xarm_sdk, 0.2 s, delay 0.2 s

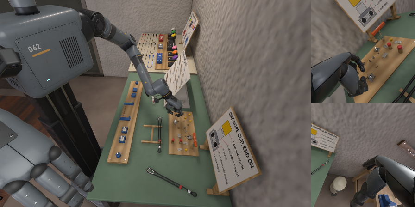R 478 -283 532, 0 0 -100, 100 0 0, 96, tips 17 -13 122, 29 106 123, 6 107 125, -18 107 121. L 471 350 77, 0 0 -100, -98 -18 0, 4, tips 17 -32 107, 25 -61 109, 6 -44 75, -13 -41 66. Base. Camera 671 -300 794, -34 65 -68, 88 47 2
right.set_servo_cartesian([477.5, -282.5, 531.5, -180.0, 0.0, 90.0])
right.set_gripper_position(850)
right.move_thumb(16.8, -12.7, 121.9)
right.move_index(29.1, 106.0, 123.5)
right.move_middle(5.6, 107.0, 124.6)
right.move_ring(-18.0, 106.8, 121.1)
left.set_servo_cartesian([471.3, 350.4, 76.7, -179.9, -0.3, -79.5])
left.set_gripper_position(39)
left.move_thumb(17.3, -31.6, 107.5)
left.move_index(25.2, -61.2, 108.9)
left.move_middle(5.6, -43.7, 74.8)
left.move_ring(-13.2, -40.7, 66.2)
base.move(0.0, 0.0, 0.0)

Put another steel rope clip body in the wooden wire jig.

right.set_servo_cartesian([477.2, -282.8, 531.5, -180.0, 0.0, 90.0])
left.set_servo_cartesian([484.1, 362.5, 72.0, -179.7, 0.0, -78.6])
left.move_thumb(17.4, -31.8, 107.5)
left.move_index(25.2, -61.3, 108.9)
left.move_middle(5.6, -43.8, 74.4)
left.move_ring(-13.3, -40.7, 65.6)
